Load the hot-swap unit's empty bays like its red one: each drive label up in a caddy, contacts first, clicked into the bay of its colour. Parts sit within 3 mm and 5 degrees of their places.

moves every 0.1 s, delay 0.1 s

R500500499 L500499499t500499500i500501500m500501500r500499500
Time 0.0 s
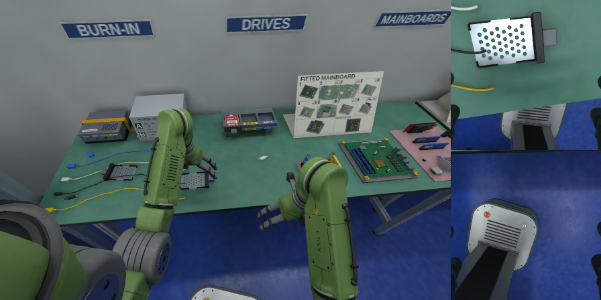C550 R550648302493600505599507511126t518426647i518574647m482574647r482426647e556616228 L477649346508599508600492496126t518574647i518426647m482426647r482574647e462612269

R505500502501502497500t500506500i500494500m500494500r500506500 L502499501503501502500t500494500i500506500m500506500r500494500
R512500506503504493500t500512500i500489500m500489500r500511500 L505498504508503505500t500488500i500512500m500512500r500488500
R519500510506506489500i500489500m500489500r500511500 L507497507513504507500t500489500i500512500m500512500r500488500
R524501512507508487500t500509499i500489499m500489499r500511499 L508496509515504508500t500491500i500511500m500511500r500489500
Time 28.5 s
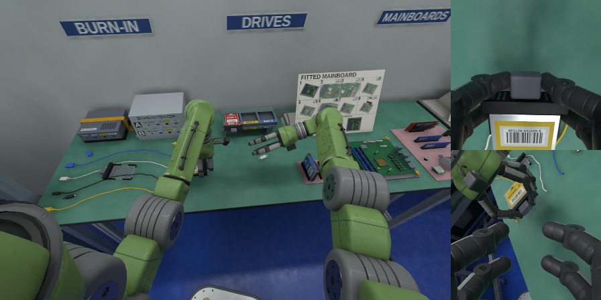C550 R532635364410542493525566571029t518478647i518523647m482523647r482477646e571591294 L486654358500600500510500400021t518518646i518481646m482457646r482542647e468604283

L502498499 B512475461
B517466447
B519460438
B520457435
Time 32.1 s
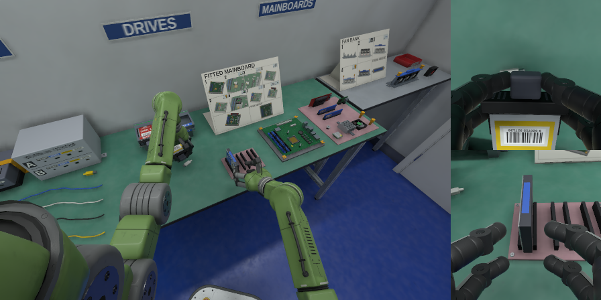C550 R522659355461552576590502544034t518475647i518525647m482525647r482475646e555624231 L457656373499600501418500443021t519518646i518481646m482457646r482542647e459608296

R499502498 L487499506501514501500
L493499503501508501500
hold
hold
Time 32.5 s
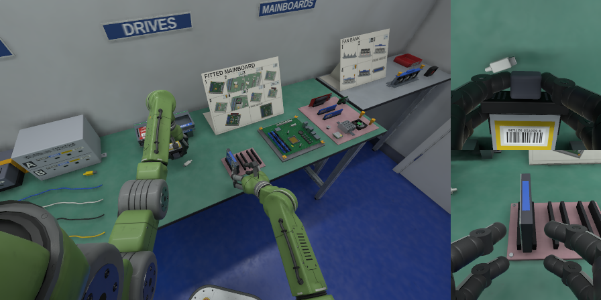C550 R521660354464550579591500541034t518475647i518525647m482525647r482475646e556624228 L453657375499600501409499458021t519518646i518481646m482457646r482542647e457608298

L501498498501500500500
hold
hold
Lt500472486i500542475
hold
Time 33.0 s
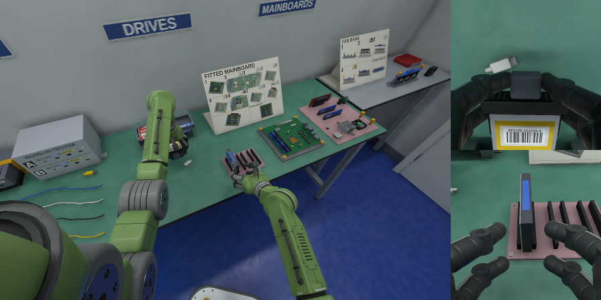C550 R521660354464550579591500541034t518475647i518525647m482525647r482475646e556624229 L453657375499600502409500458021t519518646i518481646m482457646r482542647e457609298

R501499499 L501497499501500500500
R501499499
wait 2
L500499499501500501500
L499500501502500502500
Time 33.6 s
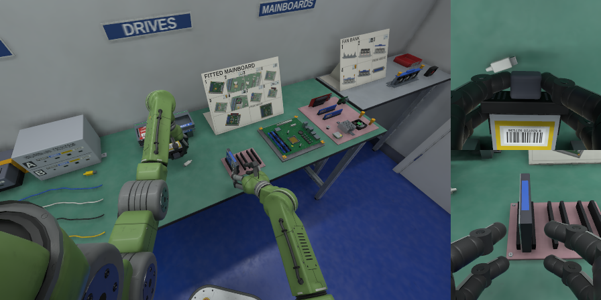C550 R521660354464550579591500541034t518475647i518525647m482525647r482475646e556624229 L453656375499600502409500458021t519518646i518481646m482457646r482542647e457609298

L499502501503500502500
L498502501503500502500
L498501502
L498500503
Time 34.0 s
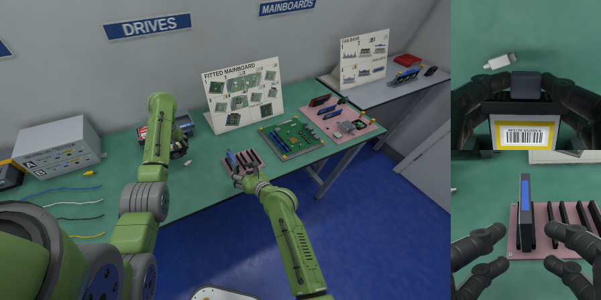C550 R521660354464550579591500541034t518475647i518525647m482525647r482475646e556624229 L452658376497600505409499458021t519518646i518481646m482457646r482542647e457610297

L498500504
L498499504
L498498504
L498498504
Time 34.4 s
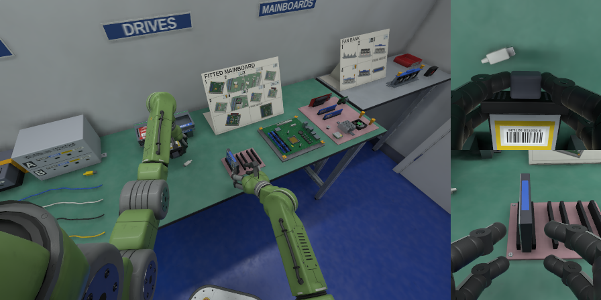C550 R521660354464550579591500541034t518475647i518525647m482525647r482475646e556624229 L451659378497600505409499458021t519518646i518481646m482457646r482542647e457610299

L498498504501500501500
L498498504
L499498502
hold
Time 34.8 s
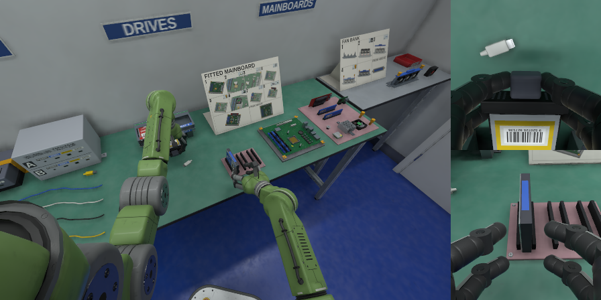C550 R521660354464550579591500541034t518475647i518525647m482525647r482475646e556624229 L450659380496600505409498458021t519518646i518481646m482457646r482542647e456609301

hold
L496497508501500500500
L492498518
L489498524
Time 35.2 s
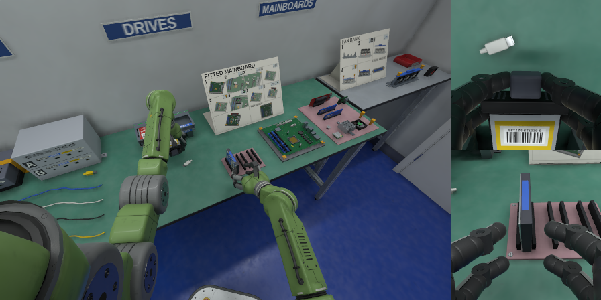C550 R521660354464550579591500541034t518475647i518525647m482525647r482475646e556624229 L449659382496600505409499458021t519518646i518481646m482457646r482542647e456608303

L489498525501500500500
L489497524
L491498520501500500500t500479491i500533484m500536491r500464491
L495498512t500493497i500512496m500513499r500487499
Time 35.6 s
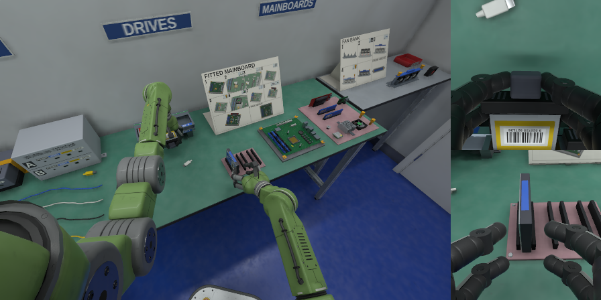C550 R521661354464550579591500541034t518475647i518525647m482525647r482475646e556624228 L445659393497600504409499458021t519518646i518481646m482457646r482542647e453602313

L499498503t500501500i500500501m500499500r500501500
Lt500501500i500499500m500499500r500501500
Lt500501500i500498500m500498500r500501500
Lt500501500i500498500m500498500r500501500
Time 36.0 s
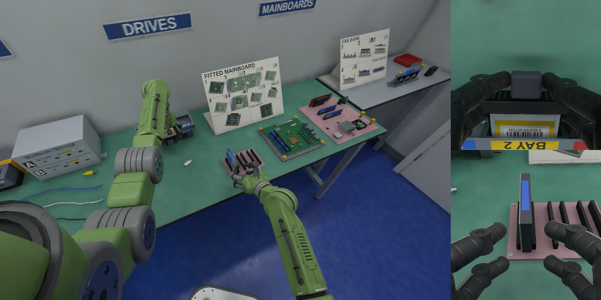C550 R521660354464550579591500541034t518475647i518525647m482525647r482475646e556624228 L443659396497600505409499458025t519521646i518479647m482455647r482544647e452599316

Lt500507500i500493500m500495500r500505500
Lt500519500i500481500m500488500r500512500
Lt500523500i500477500m500485500r500516500
Lt500522500i500477500m500484500r500516500
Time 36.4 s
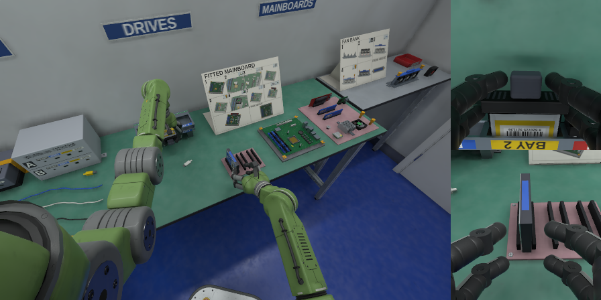C550 R521660354464550579591500541034t518475647i518525647m482525647r482475646e556624229 L443659396497600505409499458040t519528647i518472647m482450647r482549647e452599316

Li500486499m500491499r500509499
Lm500498499r500502499
L501499498m500502500r500498500
L504498492499500499500m500504500r500496500
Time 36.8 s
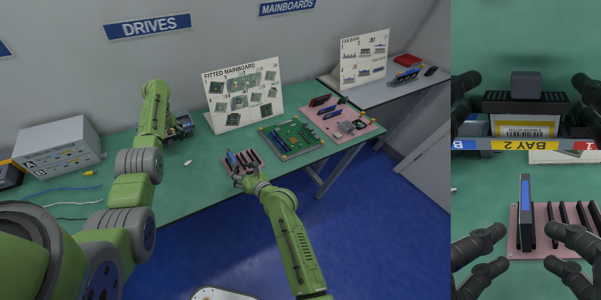C550 R521660354464550579591500541034t518475647i518525647m482525647r482475646e556624229 L443659396497600505409499458083t519550647i518451647m482436646r482563647e452599316

L507498485497500498500i500499500m500504500r500496500
L508498482497500498500m500505500r500495500
L507498483497500498500m500505500r500495500
L505499489m500505500r500495500
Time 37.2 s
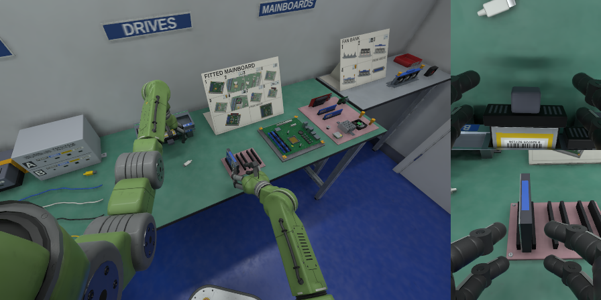C550 R521660354464550579591500541034t518475647i518525647m482525647r482475646e556624229 L445658391499600503409500458084t519550647i518450646m482441646r482559646e453601313

Lm500505500r500495500
Lm500505500r500495500
Lt500501500i500503500r500497500
Lt500496500i500509500m500507500r500493500
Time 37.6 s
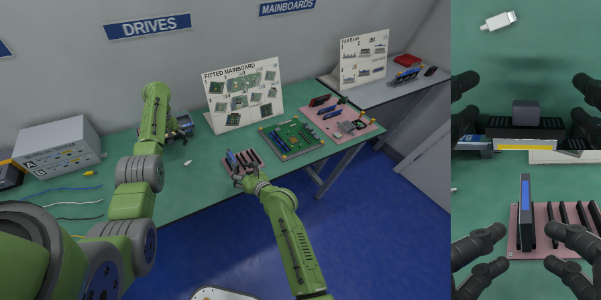C550 R521660354464550579591500541034t518475647i518525647m482525647r482475646e556624229 L446658389500600501409500458085t519550647i518450646m482447646r482553646e453601312

L500498498t500491500i500512500m500512500r500489500
Lt500490500i500512500m500513500r500488500
Lt500492500i500512500m500513500r500488500
Lt500495500i500505500m500511500r500489500
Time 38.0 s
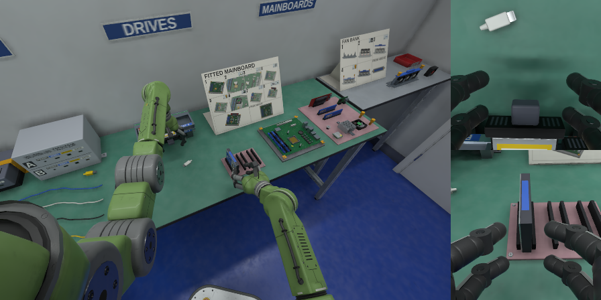C550 R521660354464550579591500541034t518475647i518525647m482525647r482475646e556624229 L446658389500600501409500458067t519543647i518460646m482457646r482543646e453601312

Lt500494500i500505500m500505500r500495500
Lm500504500r500495500
Lt500495500
Li500505499m500505499r500495499
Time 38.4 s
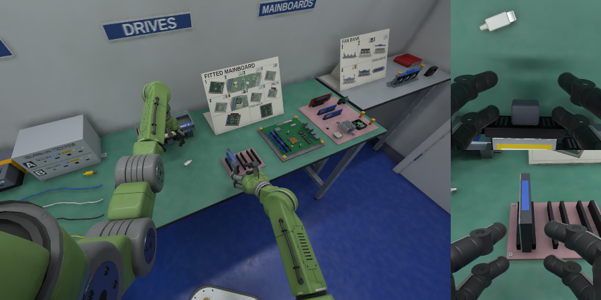C550 R521660354464550579591500541034t518475647i518525647m482525647r482475646e556624229 L446658389500600501409500458053t519536647i518467647m482466646r482534646e453601312

Lt500489498i500517497m500517497r500484497
Lt500497500i500504500m500504500r500496500
L500499500t500501500i500496501m500496501r500503501
L498499505m500491502
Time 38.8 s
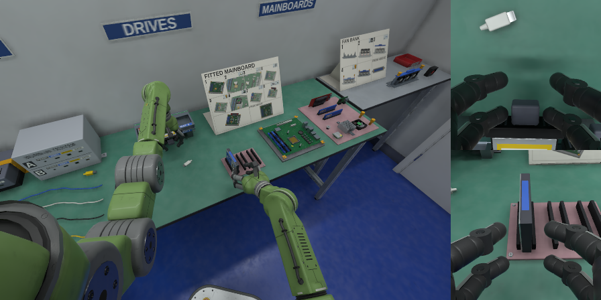C550 R521660354464550579591500541034t518475647i518525647m482525647r482475646e556624229 L446658389500600501409500458034t519528646i518477645m482477645r482523645e453601312

L495499510r500506501
L493499513
L494499513
L496499508m500498500r500502500
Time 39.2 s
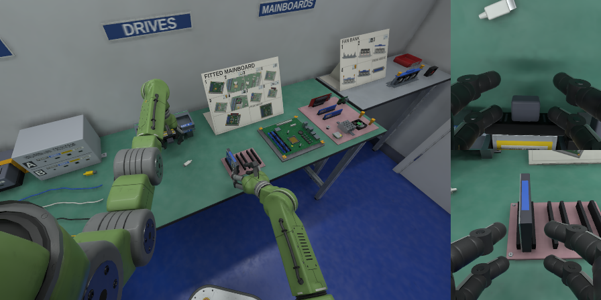C550 R521660354464550579591500541034t518475647i518525647m482525647r482475646e555624229 L444658393500600500409500458048t519532646i518469647m482469647r482531647e452598316

Lr500502500
hold
Lr500502500
L501499499500500500500r500501500
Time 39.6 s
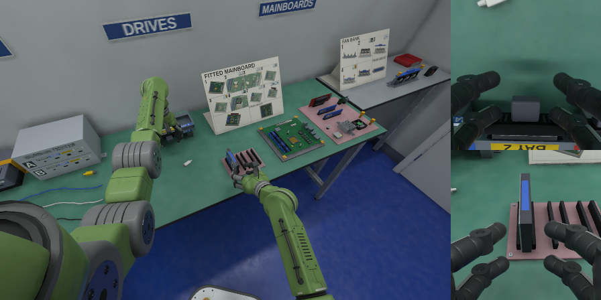C550 R521660354464550579591500541034t518475647i518525647m482525647r482475646e556624228 L443658395500600500409500458048t519532646i518469647m482468647r482532647e451596318

L500499501
L499499502m500501500r500499500
L498499503500500500500
L498499504
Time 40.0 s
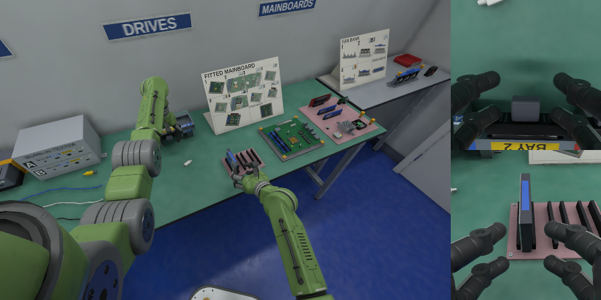C550 R521660354464550579591500541034t518475647i518525647m482525647r482475646e556624229 L443658396500600500409500458048t519532646i518469647m482468647r482533647e451595319

L498499505
L497499506
L496499508
L495499510
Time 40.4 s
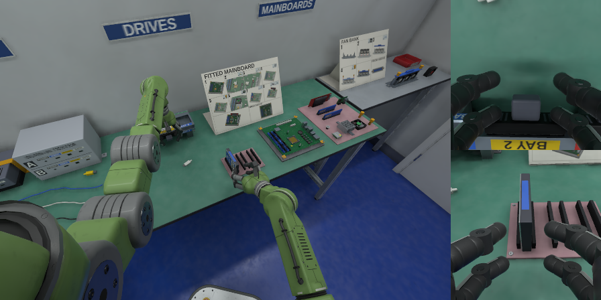C550 R521660355464550579591500541034t518475647i518525647m482525647r482475646e555624230 L442658398500600500409500459048t519532646i518469647m482468646r482533647e450593322

L494499512r500498500
L493499513m500499500
L498503502500500500500
Lr500497500
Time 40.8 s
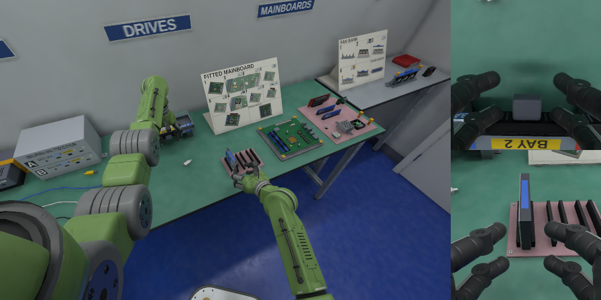C550 R521660356464550579591500541034t518475647i518525647m482525647r482475646e554624232 L441659400500600499409499458048t519532646i518469647m482469646r482533647e449591326

hold
Lm500499501
Lm500498501
hold
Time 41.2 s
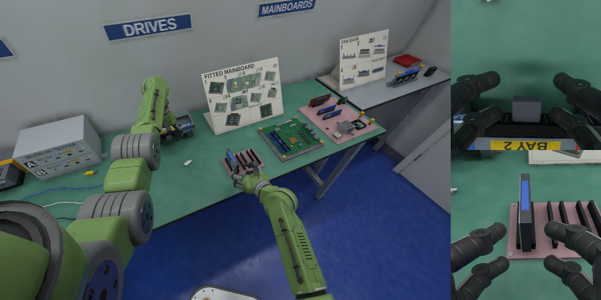C550 R521660355464550579591500541034t518475647i518525647m482525647r482475646e555624230 L442659398500600499409499458048t519532646i518469647m482469646r482532647e450593323

L499501501
L502500493m500498501
L506497483500500499500
L510488476r500499500
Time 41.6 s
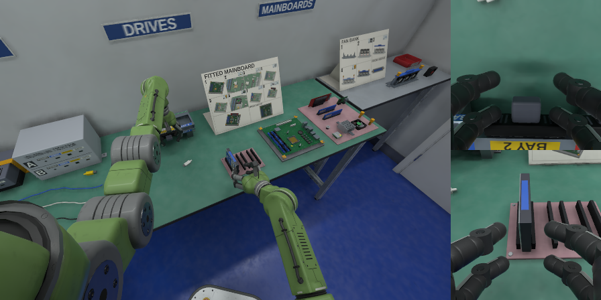C550 R521661355464550579591500541034t518475647i518525647m482525647r482475646e555624229 L443659397500600499409500458048t519532646i518469647m482468647r482531647e451594320

L514477472500501499500t500504500i500495500m500496500r500506500
L519470468500502497500t500510500i500489500m500491499r500511500
L521470470499502494500t500515500i500484500m500486499r500517500
L520480480499503491500t500513501i500486500m500487500r500514500
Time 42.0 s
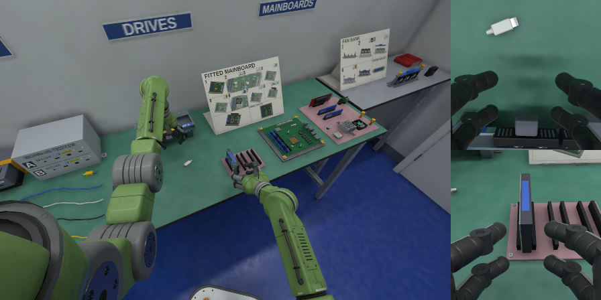C550 R521660354464550579591500541034t518475647i518525647m482525647r482475646e556624228 L448651386502600501409502459056t519536646i518465647m482464647r482535647e454599309

L519489488499503489500t500508500
L519492491498504486500m500496500
L522492491499505484500
L525490489500505483500
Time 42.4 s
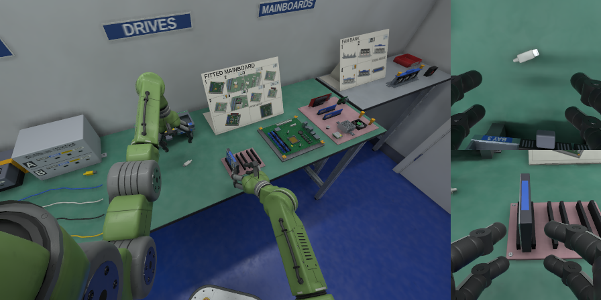C550 R521660355464550579591500541034t518475647i518525647m482525647r482475646e555624229 L457645379517598500408516463082t519549647i518451647m482451647r482548647e453597304

L527490487500506482500
L527489488500506482500
L527490489499506482500
L527491489499506482500
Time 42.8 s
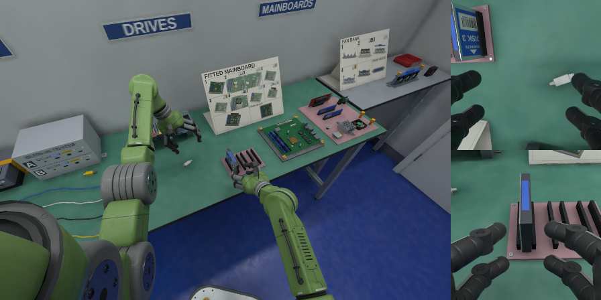C550 R521660355464550579591500541034t518475647i518525647m482525647r482475646e556624229 L469641375541591498412539471082t519549646i518451647m482451647r482549647e452595301

L524492490500505483500
L520493491500504486500e499504498
L518493492500504488500e499504499
L521493491500504486500e500504499
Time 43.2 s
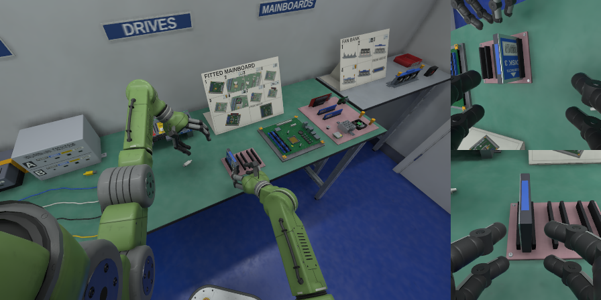C550 R521660354464550579591500541034t518475647i518525647m482525647r482475646e556624229 L479637371561579494422558477082t519549646i518451647m482451647r482549647e452595299

Re500498501 L524492490500505484500e500509499
L526492489500505483500e501511499
L526492489500505483500e502508499
L523493491500505485500e502505500
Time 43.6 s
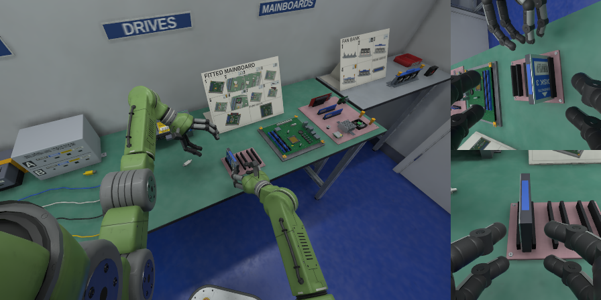C550 R521660355464550579591500541034t518475647i518525647m482525647r482475646e556623229 L489633368576564489435574482082t519549646i518451647m482451647r482549647e452598298

L517494493500504489500e502504501
L509496496500502494500
hold
hold
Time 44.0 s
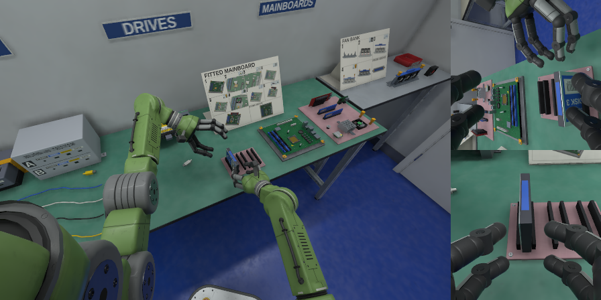C550 R521660355464550579591500541034t518475647i518525647m482525647r482475646e555623229 L497630365584551485447583485082t519549646i518451647m482451647r482549647e453600297

hold
hold
L500500498
hold
hold
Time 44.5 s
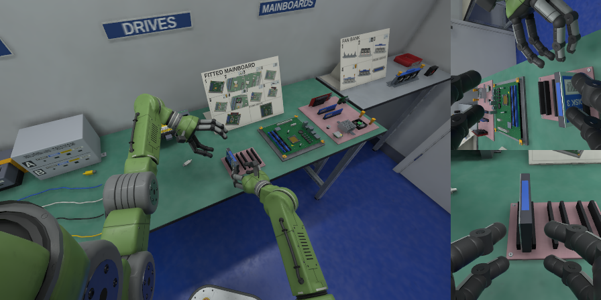C550 R521660355464550579591500541034t518475647i518525647m482525647r482475646e555623229 L497630365585551485447583485082t519549646i518451647m482451647r482549647e453600297

R497504506
R493509512
R492511516500501500500
R492511517
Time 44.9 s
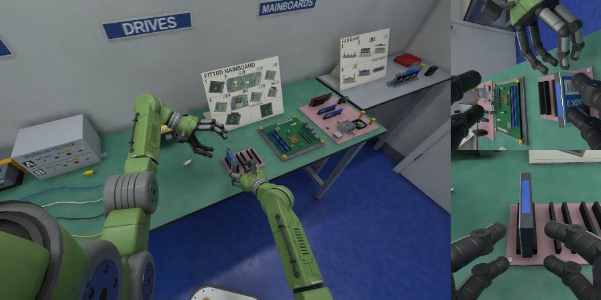C550 R519662358465550579591500541034t518475647i518525647m482525647r482475646e555624232 L497630365585551485447583485082t519549646i518451647m482451647r482549647e453600297

R492510516
R494508513501500500500
R497504507
hold
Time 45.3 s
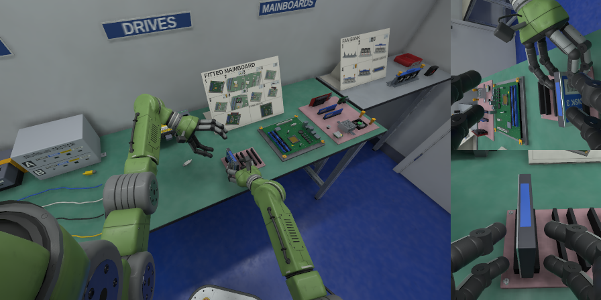C550 R516667365465550579591500541034t518475647i518525647m482525647r482475646e553625239 L497631365585551485447583485082t519549646i518451647m482451647r482549647e453600297

hold
Rt500503500i500497500m500497500r500502500
Rt500505500i500495500m500495500r500504500
Rt500505500i500495500r500504500
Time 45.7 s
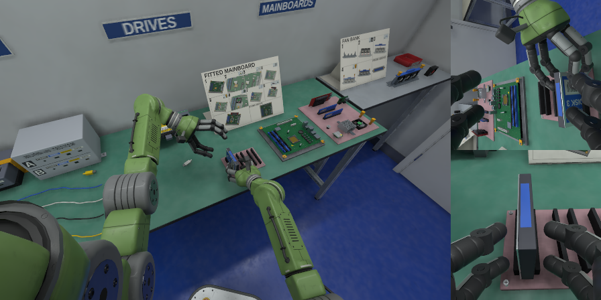C550 R516667365465550579591500541032t518476647i518524647m482524647r482476646e553626240 L497630365585551485447583485082t519549646i518451647m482451647r482549647e453600297

Rt500505500i500495500m500495500r500504500
Rt500505500i500495500m500495500r500504500
Rt500505500i500495500m500495500r500504500
Rt500505500i500495500m500495500r500504500
